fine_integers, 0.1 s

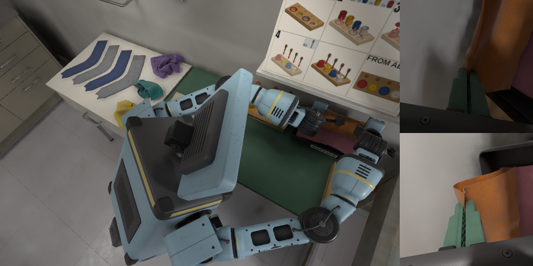R 825 -133 942, 67 42 -61, -51 -32 -80, 2. L 725 21 945, 69 43 -59, -50 -31 -81, 2. Base. Camera 148 -361 1813, 9 51 -85, 90 -41 -15
82526,-13330,94151,-19949,11006,-5471,191,72549,2146,94482,-19741,10894,-5572,189,0,0,0

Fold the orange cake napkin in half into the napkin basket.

84111,-12298,93158,-20035,11022,-5487,0,74228,3139,93494,-19793,11053,-5537,0,-17,7,3
